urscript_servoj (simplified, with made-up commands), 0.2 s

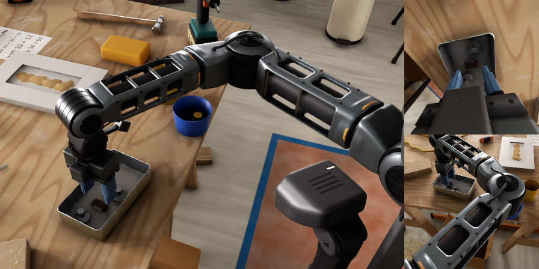R joints 34 88 -89 92 88 -92 -24, 882 91 916, -2 -1 -100, 99 -14 -1, 49. Torso joints 268. Camera 500 580 1690, 22 -67 -71, -94 -35 4
servoj([0.5856, 1.5308, -1.5450, 1.6007, 1.5391, -1.6129, -0.4200])
rq_move(121)
set_torso([0.268])

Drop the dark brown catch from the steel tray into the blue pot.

servoj([0.5885, 1.5217, -1.5499, 1.6044, 1.5294, -1.6056, -0.4177])
